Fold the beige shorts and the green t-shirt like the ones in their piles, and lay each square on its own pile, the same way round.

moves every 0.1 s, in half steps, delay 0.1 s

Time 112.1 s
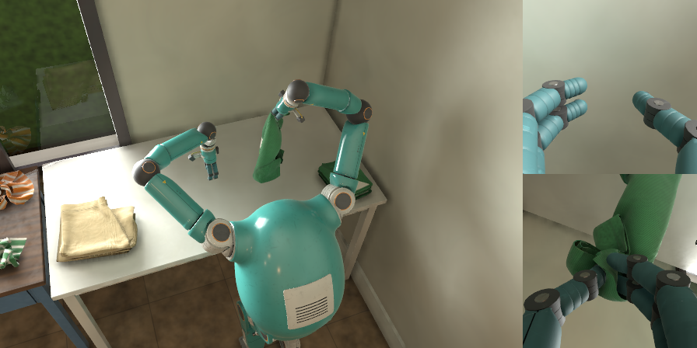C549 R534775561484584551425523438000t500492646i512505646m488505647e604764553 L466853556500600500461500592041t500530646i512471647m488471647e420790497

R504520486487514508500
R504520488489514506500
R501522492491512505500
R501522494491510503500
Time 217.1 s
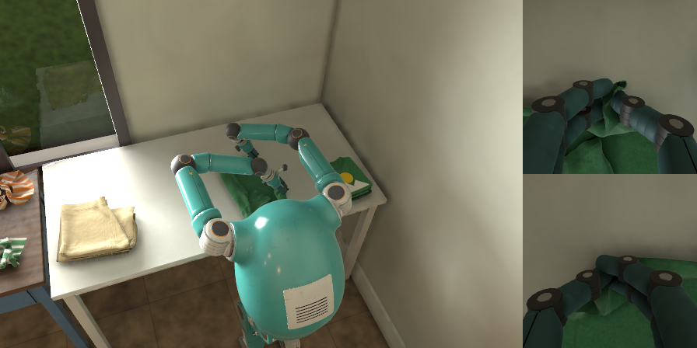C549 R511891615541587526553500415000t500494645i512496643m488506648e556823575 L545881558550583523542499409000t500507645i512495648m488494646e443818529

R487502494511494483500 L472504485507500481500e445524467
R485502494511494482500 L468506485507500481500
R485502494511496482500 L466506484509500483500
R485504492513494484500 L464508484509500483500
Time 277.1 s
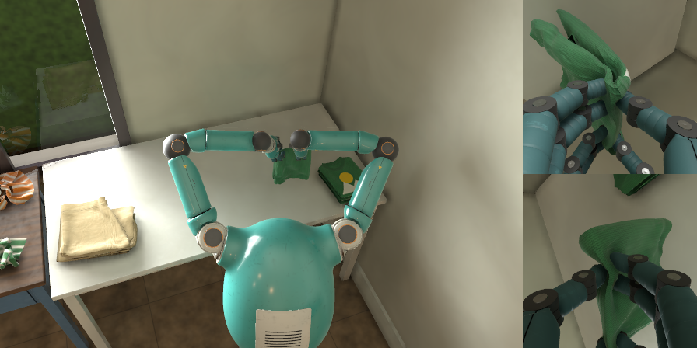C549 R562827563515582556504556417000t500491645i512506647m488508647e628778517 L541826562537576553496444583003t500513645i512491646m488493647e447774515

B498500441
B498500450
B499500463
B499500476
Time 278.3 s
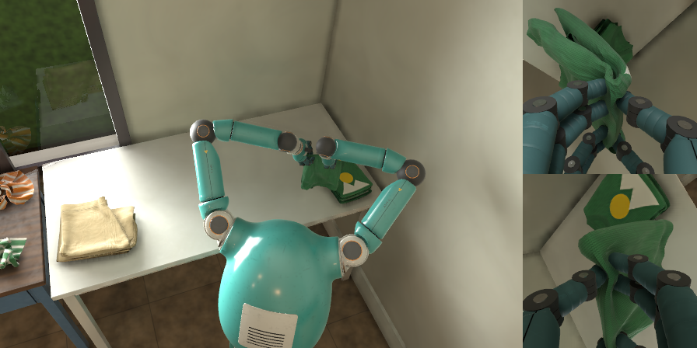C549 R589827553527582551486556418000t500491645i512506647m488508647e642778493 L568826556548576544515444582003t500513645i512491646m488493647e466774531

hold
R503500507500498500500 L503500507500498500500
R506498513502496500500 L504498511502496500500
R507498519502496500500 L506498515502494500500
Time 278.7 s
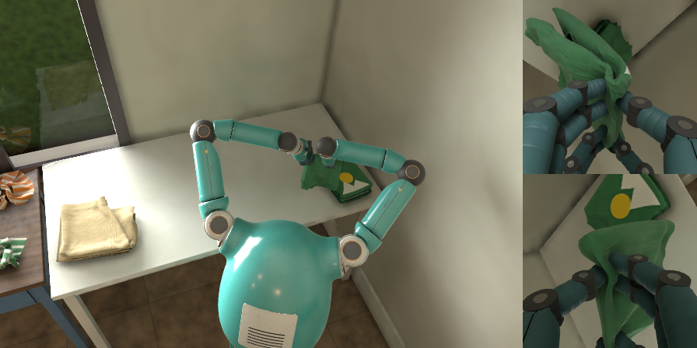C549 R589827554526581552487556418000t500491645i512506647m488508647e642778493 L568826557547576544514444582003t500513645i512491646m488493647e466774531

R507498521502496500500 L506498515502494500500
R506498523502494500500 L507498517502494500500
R508498526502492500500 L507498521502494500500
R511496530502492500500 L508498526502492500500
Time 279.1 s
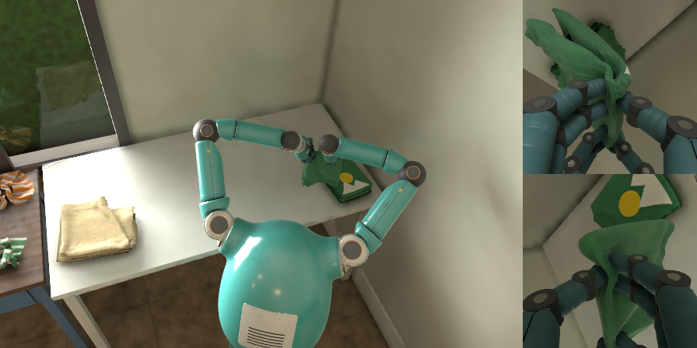C549 R591827559524581554490557419000t500491645i512506647m488508647e644779494 L570826561545576547510443581003t500513645i512491646m488493647e469774532

R511496534502490500500 L510498528502490500500
R512498538504488501500 L513498530504488501500
R513498543504488501500 L513498534504486501500
R517498547504488501500 L516498539504486501500
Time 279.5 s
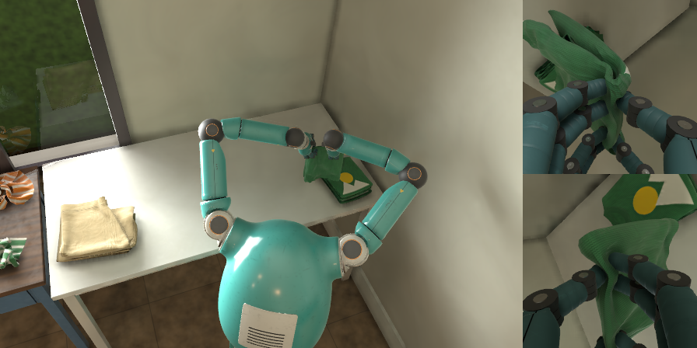C549 R593827566520580557496558419000t500491645i512506647m488508647e645782494 L572825567541575552504441581003t500513645i512491646m488493647e473774533

R518500552506486501500e508512501 L515498543504486501500e536496500
R517502555506484503500e508512501 L517500545506484501500
R519498560506482501500 L519500546506482501500
R520500562504482501500 L521502548506482501500
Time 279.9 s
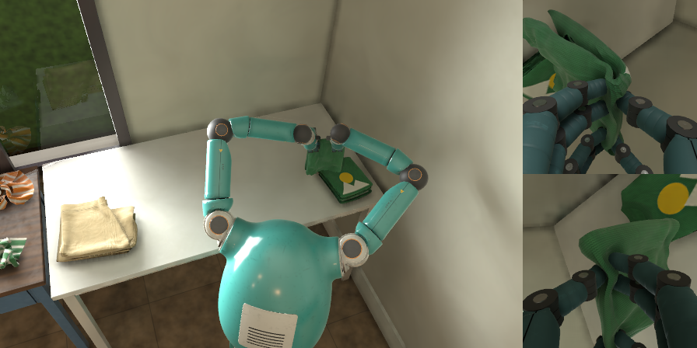C549 R596826578512578561504561421000t500491645i512506647m488508647e647785495 L575825577534573559495439579003t500513645i512491646m488493647e481774533

R519502562504482501500 L520502550506482501500
R518502564506482501500 L520502552506482499500
R518502564506482501500 L520504550504482499500
R519504562506482501500 L520506550504482501500
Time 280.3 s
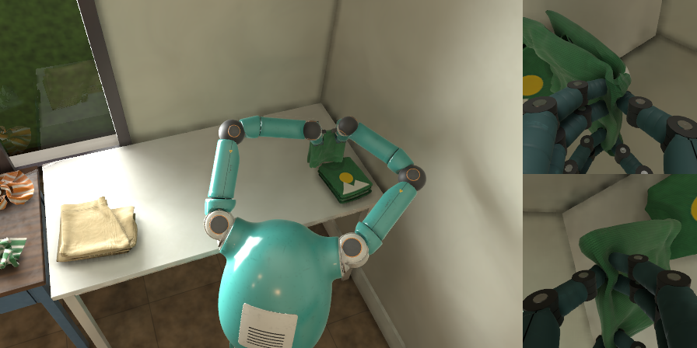C549 R600827592504576564515563424000t500491645i512506647m488508647e648789498 L580825588525571565485436576003t500513645i512491646m488493647e491776534

R517508561506484501500 L521508548506484501500
R517508557506484501500 L521508544506484501500
R516506553506484501500 L518508541504484501500
R514506549504486501500 L516506539504486501500
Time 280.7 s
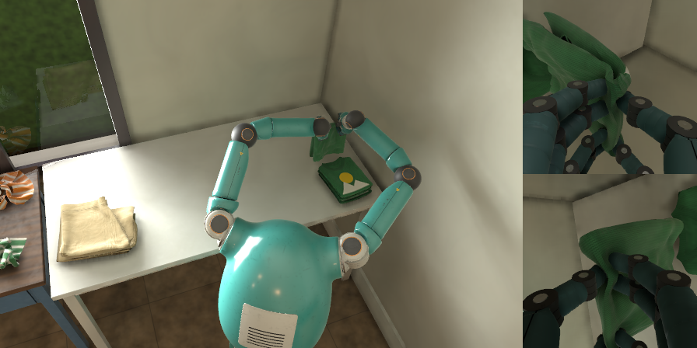C549 R604828605495574567524566429000t500491645i512506647m488507647e646795502 L584827598516570570476434571003t500513645i512491646m488493647e502780535

R511506544504488501500 L514506537506488501500
R510506540504488501500 L513506532504490501500
R510508536504490501500 L514506529504490501500
R509506532504490503500 L512506524504490499500
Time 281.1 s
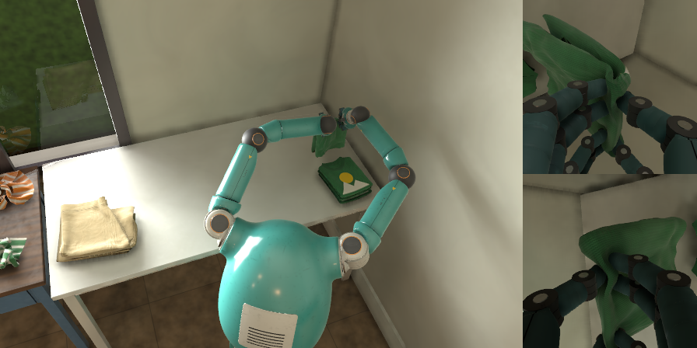C549 R606830614488573568530568433000t500491645i512506647m488507647e643799507 L587828606509568573470432567003t500513645i512491646m488493647e511785535

R508504528504492501500 L511506522502492500500
R506504523502494500500 L507504519502494500500
R505504521502494500500 L508504515502494500500
R505504519502494500500 L506502513
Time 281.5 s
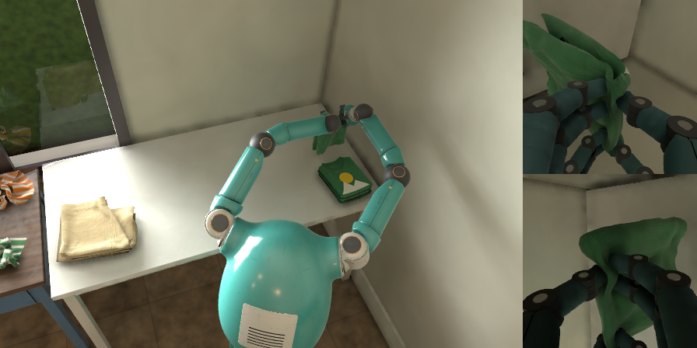C549 R608831620484571568533569436000t500491645i512506647m488507647e640802510 L589830611505567574467431564003t500513645i512491646m488493647e518790534

R503504517502496500500 L506504511502496500500
hold
R502500502
hold
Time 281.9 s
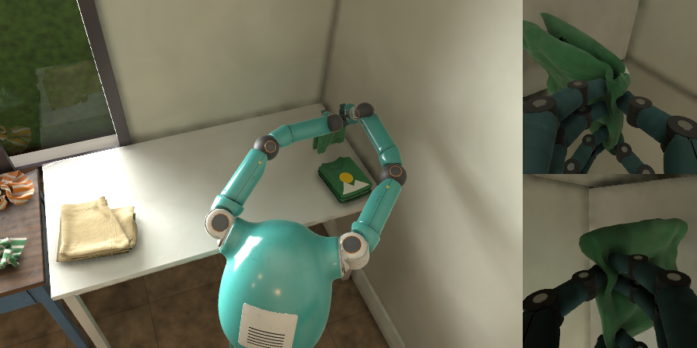C549 R608831623482571568534570437000t500491645i512506647m488507647e638804512 L590830613503566575465431563003t500513645i512491646m488493647e522793533

hold
hold
hold
hold
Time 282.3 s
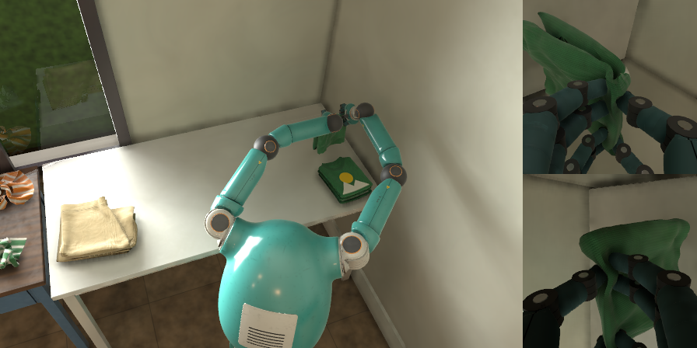C549 R608831623482571568534570437000t500491645i512506647m488507647e638804512 L590830613503566575465430563003t500513645i512491646m488493647e522793533

hold
hold
hold
hold
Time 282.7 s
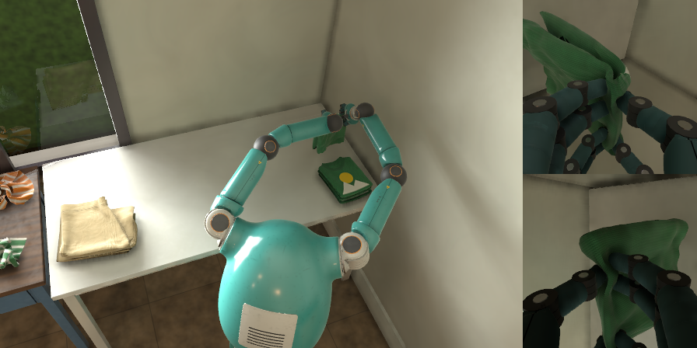C549 R608831623482571568534570437000t500491645i512506647m488507647e638804512 L590830612503566575465430563003t500513645i512491646m488493647e522793533

hold
hold
hold
hold
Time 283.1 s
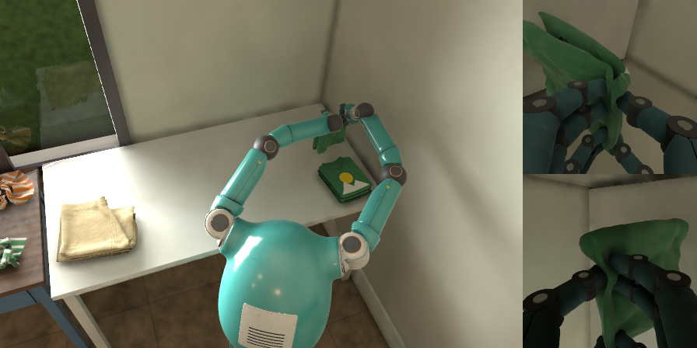C549 R608831623482571568534570437000t500491645i512506647m488507647e638804512 L590830612503566575465430563003t500513645i512491646m488493647e522793533

hold
hold
hold
hold
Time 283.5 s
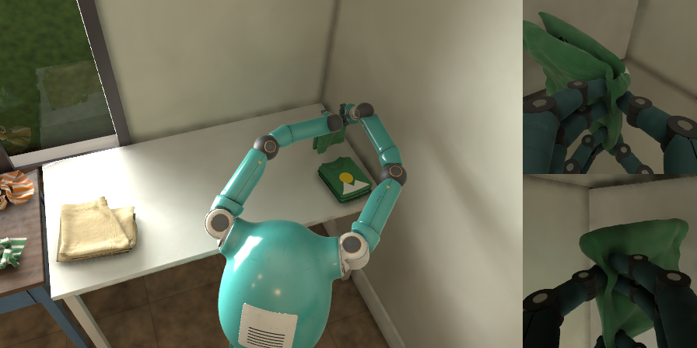C549 R608831623482571568534570437000t500491645i512506647m488507647e638804512 L590830612503566575465430563003t500513645i512491646m488493647e522793533

R500504500 L500506500
R498510500 L500512500
R500516500 L498514502
R500516500502498500500e507500497 L498514502502500500500
R500516500 L500516500
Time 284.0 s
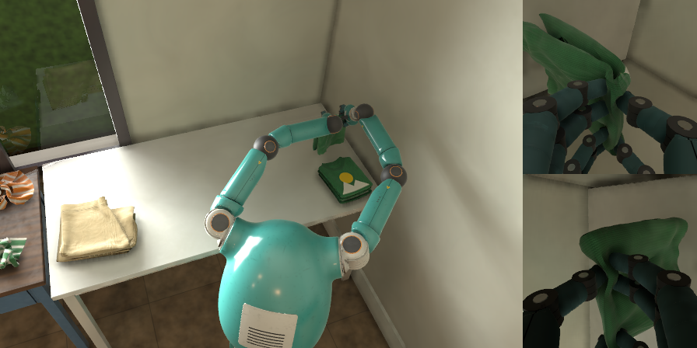C549 R608833623482571568534570437000t500491645i512506647m488507647e639805512 L589832613503566575465430563003t500513645i512491646m488493647e522794534

R500518500 L500520498
R498524500 L500522498
R498524500502500502500 L498524500502500500500
R500524500 L498524500
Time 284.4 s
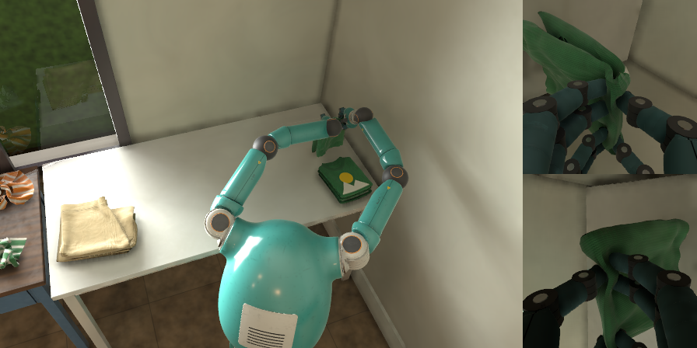C549 R608837623481570569535570438000t500491645i512506647m488507647e640806511 L589836613503565576466430562003t500513645i512491646m488493647e521795534

R500526498502500500500 L500526498502500502500
R502528498502500500500 L503528496502500502500
R505528497 L503530494
R508528485502500500500 L506528485e507500497
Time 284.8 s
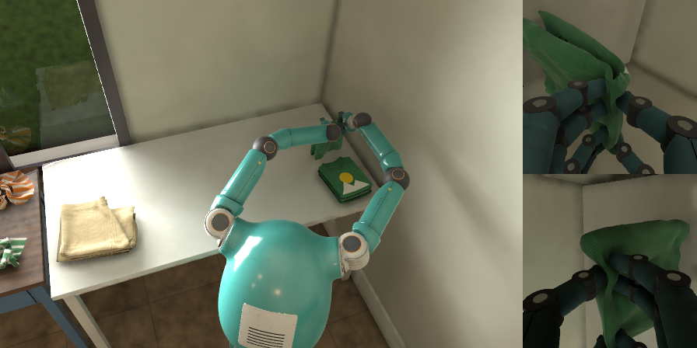C549 R608843623481569570534571439000t500491645i512506647m488507647e642808511 L589842612502564576466429561003t500513645i512491646m488493647e521796535

R514528476 L512526476
R517522468 L517522468
R518518466 L520520467
R520516465498500500500 L520514465
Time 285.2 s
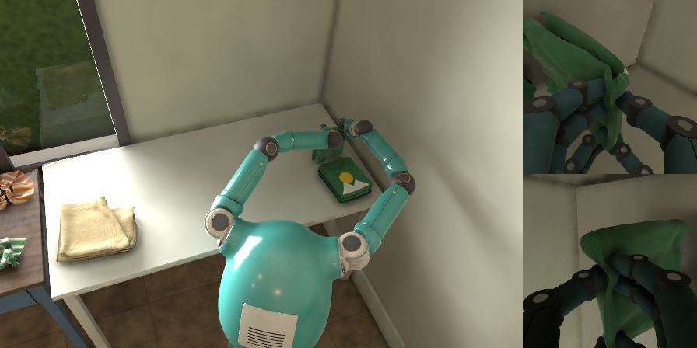C549 R610848618481568571534572440000t500491645i512506647m488507647e648810507 L592848608502564576466428561003t500513645i512492646m488493647e523797534

R522514463 L520512463
R520512463498500500500 L520512461498500498500
R520514463 L520514463
R520516467498500498500 L518516466
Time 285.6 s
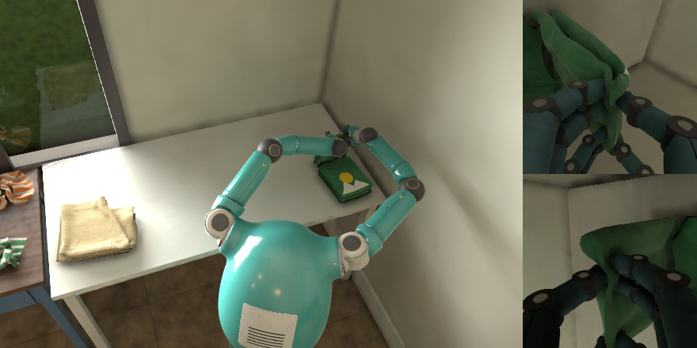C549 R615852610481569570534571439000t500491645i512506647m488507647e655810500 L596851600503565576466429561003t500513645i512492646m488493647e525796532

R517518470 L517518468498500500500
R515518472 L517518470
R514518474 L514518474
R514518476498500500500 L512518476
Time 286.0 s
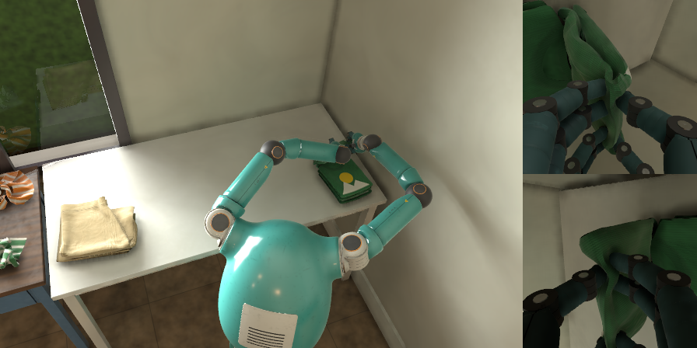C549 R619856603482570569534571438000t500491645i512506647m488507647e661810493 L600855592503565576466430562003t500513645i512492646m488493647e529797530

R513518480 L512518478498500500500
R511516482 L511516482
R509516483 L509516483
R508514485 L506514485
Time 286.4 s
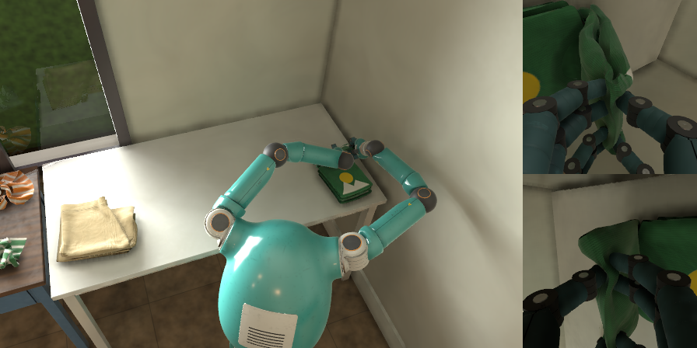C549 R621859599482570569535570438000t500491645i512506647m488507647e663811490 L603858588503566575466430563003t500513645i512492646m488493647e531799529

R508512487 L506512487
R506510491 L506510491
R505510493 L506510491
R505510493498500500500 L506508491500500498500
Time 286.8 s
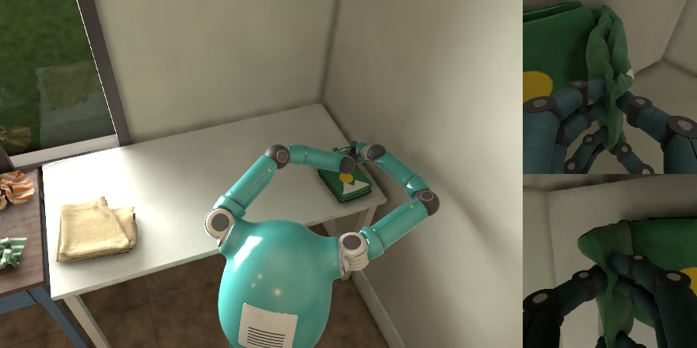C549 R623862596482570569535570438000t500491645i512506647m488507647e664812488 L604861586503566575466430563003t500513645i512492646m488493647e532800529

R505508493 L503508492
R503504494
R500502498 L500502498
hold
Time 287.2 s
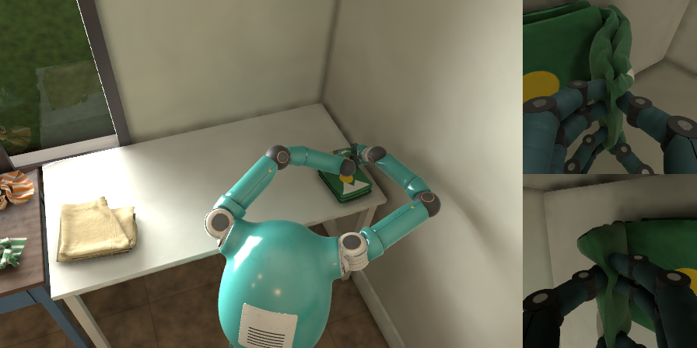C549 R624863594482571568535569437000t500491645i512506647m488507647e665812487 L605863584504566575465430563003t500513645i512492646m488493647e533800528

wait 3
R503504496 L503502496
R503506494 L503506492
R506510491 L506510491
R508512489 L506510489
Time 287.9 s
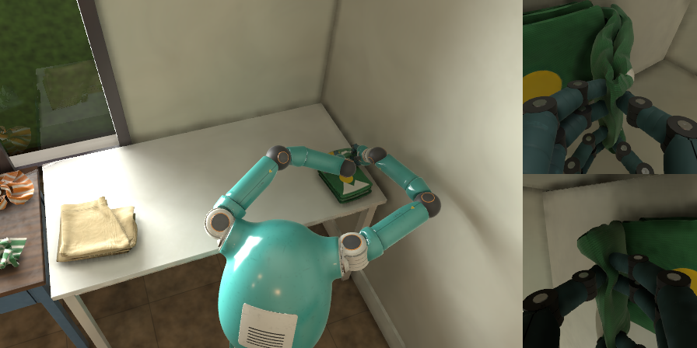C549 R624864594482571568535569437000t500491645i512506647m488507647e666812486 L605863583504566575465430563003t500513645i512492646m488493647e533801528

R508514485 L506514487
R509514483e508496485 L509516481
R511518480e509496483 L512520478
R514520478 L514520476
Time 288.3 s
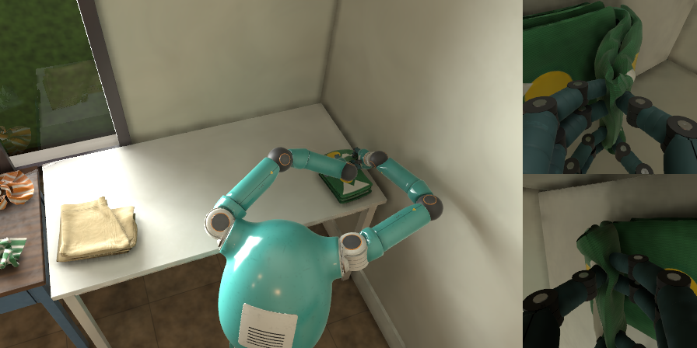C549 R626867591482571568535569437000t500491645i512506647m488507647e667812484 L607866580504566575465430563003t500513645i512492646m488493647e535802527

R514524474 L514522474
R517524472 L515524472
R517524470 L515524470
R517524470 L517522470
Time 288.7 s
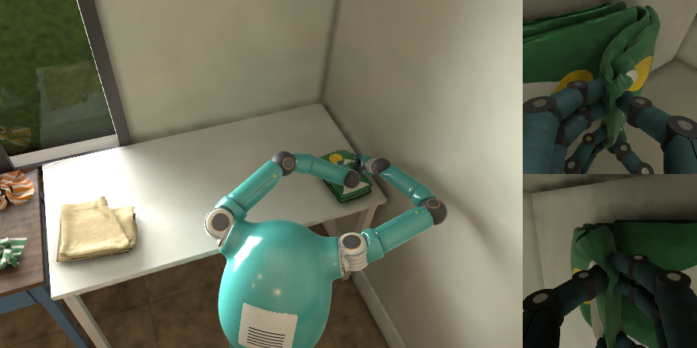C549 R629872585482571568535569437000t500491645i512506647m488507647e669813479 L610871575504566575465430563003t500513645i512492646m488493647e539805525

R515522472 L517520472
R514520474 L514520474
R514516478 L512516476e517506482
R511514480 L512514478
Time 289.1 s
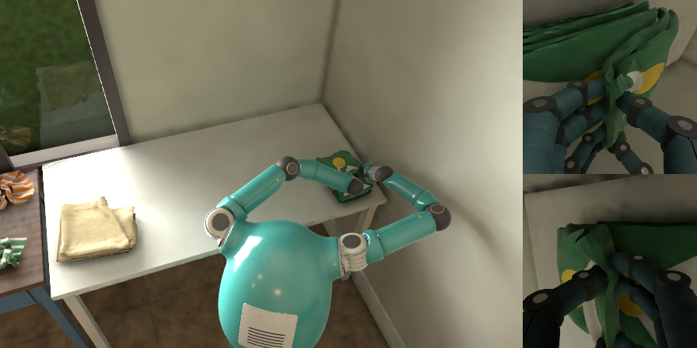C549 R632877579482571568535569437000t500491645i512506647m488507647e672814474 L613876569503566575465430563003t500513645i512492646m488493647e543809522

R509510483 L509510481
R508510485 L506510487
R506506489 L506506489
R506506491 L506506491
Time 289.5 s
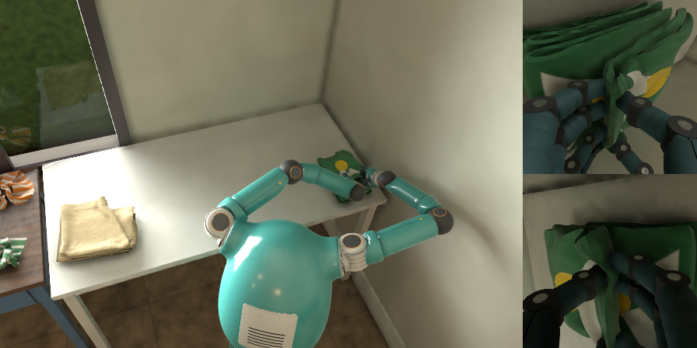C549 R634879575482571568535569437000t500491645i512506647m488507647e673814470 L616878565504566575465430563003t500513645i512492646m488493647e545810519

L503502494
hold
hold
L500500500
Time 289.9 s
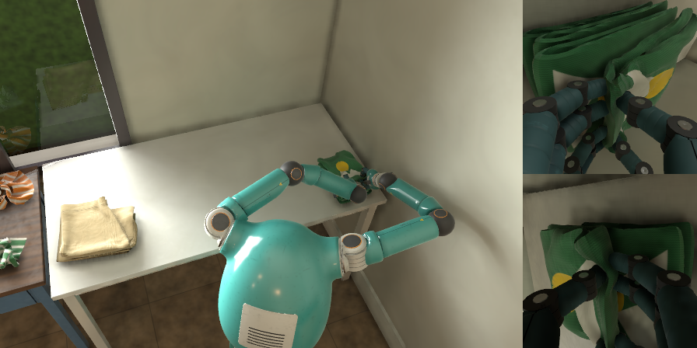C549 R635880574482571568535569437000t500491645i512506647m488507647e673814469 L616879564503566575465430563003t500513645i512492646m488493647e546810518

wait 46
R502500498 L500500498
R503500494 L503502494
R506502491502500500500 L506502491
R508502489 L506502489
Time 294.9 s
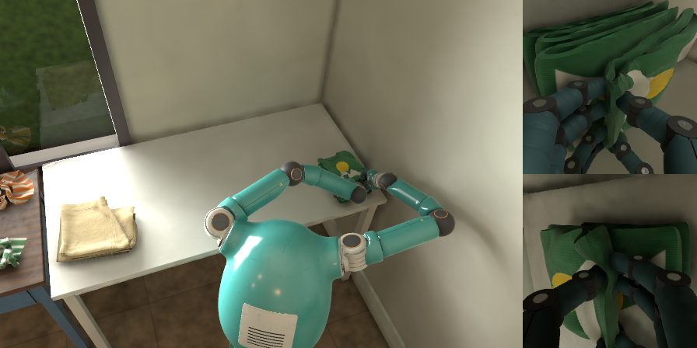C549 R635880573482571568534570437000t500491645i512506647m488507647e674814468 L617879563504566575465430563003t500513645i512492646m488493647e546811518

R508504487 L508502487
R508504487 L508502485502500500500
R508504487502500500500 L508502485
R508502487 L508502489
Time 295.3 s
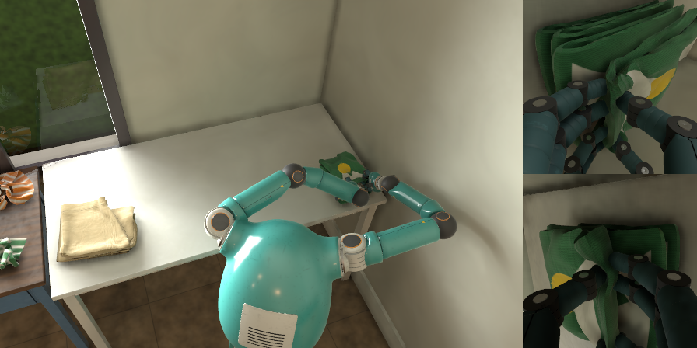C549 R637881571481570569534570438000t500491645i512506647m488507647e674813466 L618880560503565576466430562003t500513645i512492646m488493647e548811516

R506502491 L506502491
R503500494 L503502494
hold
L500500498
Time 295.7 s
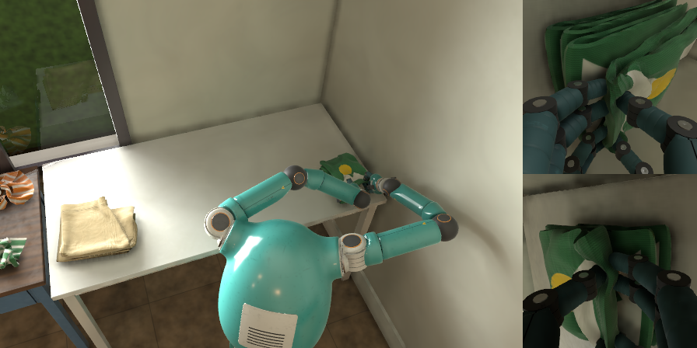C549 R638881569481570569534571438000t500491645i512506647m488507647e675813463 L619880559503565576465430562003t500513645i512492646m488493647e549812515

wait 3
Rm500477488
Rt500522487i500483490m500483491 Lt500491496i500504498m500507496
Rt500506495i500498496m500497496 Lt500500499i500496500m500496499
Rt500491499i500511499m500510499 Lt500507500i500489501m500488499
Rt500488500i500513500m500512500 Lt500509500i500488501m500487500
Rt500487502i500513501m500513501 L500500500500500502500t500509500i500488501m500488500
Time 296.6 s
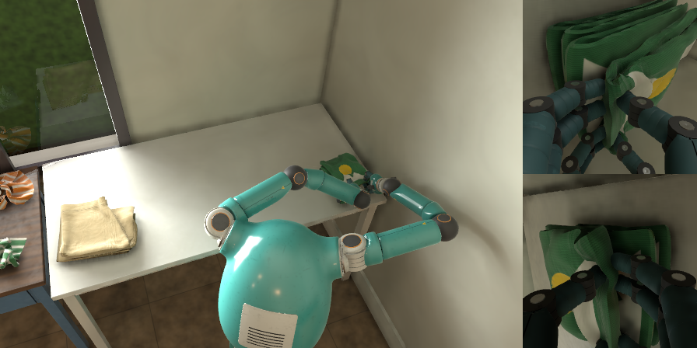C549 R638881569481570569534571438004t500489644i512510646m488510646e675813463 L619880559503565576465430562009t500515645i512489645m488489646e549812514

R500502500t500493501i500507501m500507501 Lt500504500i500488501m500494500
Rt500498500i500502500m500503500 L500504500500500500500i500489502m500498500
Rt500501500m500502501 Li500490502
Lt500499500i500496502m500501500
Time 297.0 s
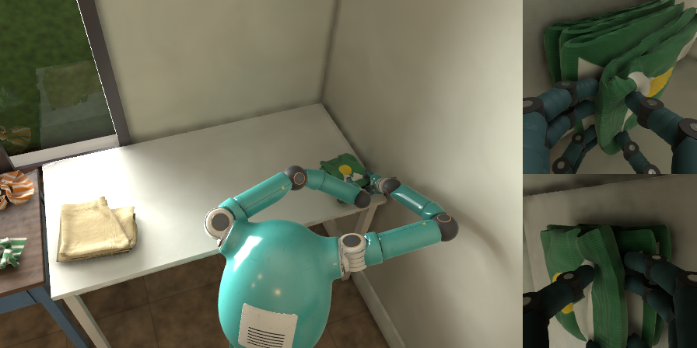C549 R638881569481570569534571438025t500478645i512521647m488520646e675813463 L619879559503565576466429562025t500523645i512482645m488478646e549812514

L502504498t500496499i500500501m500504499
R503500496 L503504496t500494499i500503500m500505499
R503500492 L503502492
R506500491 L506500489t500498500
R506500489498500500500 L506500487i500500501
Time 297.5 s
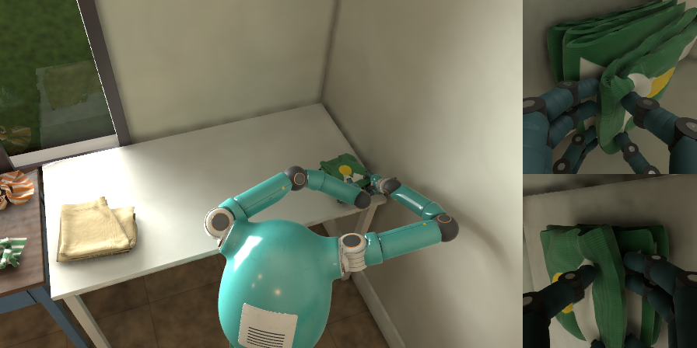C549 R638881568481570569534571438024t500479645i512520646m488520647e675813463 L620880558503565576466430562017t500518644i512484645m488482646e549813514

R507500483 L506498485498500500500
R507498479498500498500 L507498481496500497500
R508496475494500497500 L508496477494500497500t500504501i500495501m500497501
R506494475491500494500m500499500 L508494473492500497500m500496501
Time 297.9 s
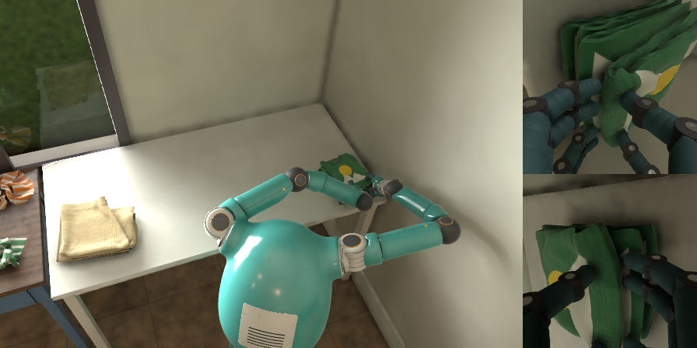C549 R640881565482571569535570437024t500479645i512520646m488521647e675812459 L621880554504566575465431563017t500518645i512484646m488483646e550812513

R506490475489500494500 L506490473489498494500t500504501
R504488474489500494500 L506488477489498492500
R504488476489500494500 L503486480489500494500
R501488480489500494500 L501488480489502494500i500499500
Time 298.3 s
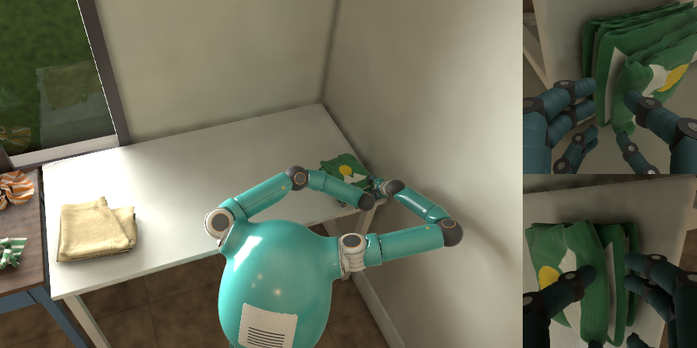C549 R641879559485576563537564432024t500479645i512520646m488520647e675810456 L623878549506571570462437567024t500522646i512480647m488480647e550810513

R500488486491500494500 L501488484491500494500
R498488488490500496500 L498488488493500495500
R498490489492500497500 L497490491492500497500
R497490493494500497500 L499490496492500497500
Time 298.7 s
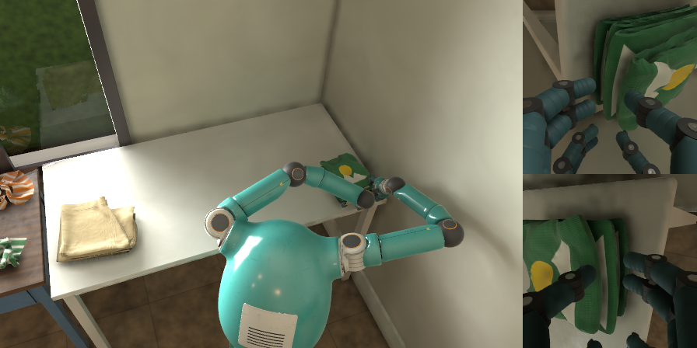C549 R641877555488581557540557428024t500479645i512520646m488520647e675809455 L623875545509575565460443572025t500522646i512479647m488479647e547807515

R498492498496500497500 L499494496
R498494498496500497500 L498494498496500497500
L498496498
R498498500
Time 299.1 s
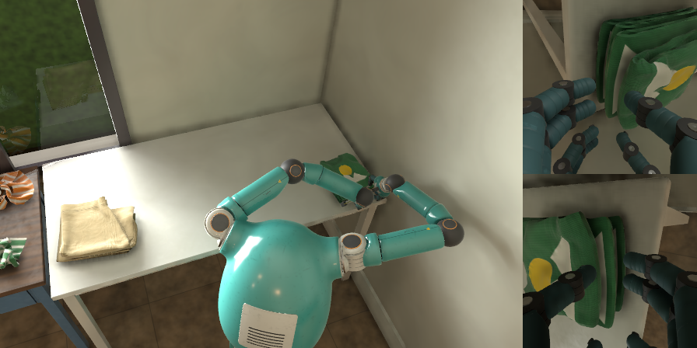C549 R641875554490583555541553426024t500479645i512520646m488520647e675808455 L623874544511578562459447574025t500522646i512479647m488479647e546805516

hold
R500500500
Rt500498500i500502500m500503500 Lt500502500i500498500m500497500
R500496498t500489500i500511500m500511500 L497494495t500511500i500490500m500489500
R499490494498500500500t500481500i500519500m500519500 L494488489498500502500t500519500i500481500m500481500
